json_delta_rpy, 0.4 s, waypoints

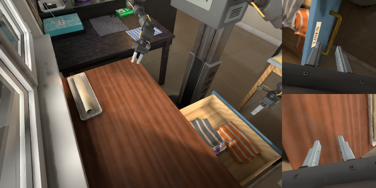R 364 -203 910, 58 16 -80, 82 -3 58, 40. L -96 480 784, 51 -3 -86, -86 -3 -51, 32. Camera 783 602 1606, -32 -57 -76, -86 51 -1

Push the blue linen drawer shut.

{"right": {"position": {"x": 0.1, "y": -0.1, "z": 0.0}}, "left": {"position": {"x": -6.2, "y": -3.2, "z": -23.4}, "rotation": {"roll": 2.8, "pitch": -1.9, "yaw": -3.9}}}
